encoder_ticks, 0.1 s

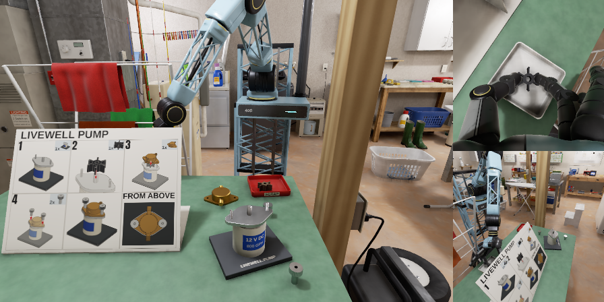R joints 4 48 -28 109 30 -1 91, 705 -399 913, 30 -47 -83, -78 -62 8, 27, tips 0 -27 176, 30 118 162, 0 23 179, -30 118 162. Torso joints 565. Base. Camera 1400 73 1316, -92 -18 -36, -19 98 -1
2089,2592,1729,3292,2392,2037,3087,27,0,-27,176,30,118,162,0,23,179,-30,118,162,565,0,0,2048

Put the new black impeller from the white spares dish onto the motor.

2076,2579,1710,3294,2393,2054,3085,12,0,-23,175,30,112,167,0,17,177,-30,111,167,565,0,0,2048
